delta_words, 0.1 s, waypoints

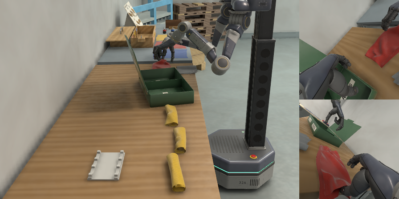R 42 666 2336, -29 84 -46, -45 -55 -71, 65, tips 15 7 124, 24 86 125, 7 87 125, -10 41 66, -21 39 59. L 76 575 2022, -5 100 2, 93 5 -36, 64, tips 15 -7 125, 24 -86 125, 6 -86 125, -10 -40 66, -22 -39 59. Base. Camera 1542, -1 38 92, 100 4 0

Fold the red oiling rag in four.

R right 8 up 2 near 7 ccw 18 close 1t500501500i500500500m500500500r500500500l500500500 L down 1 away 1 close 1t500500500i500500500m500500500r500500500l500500500 B501500500
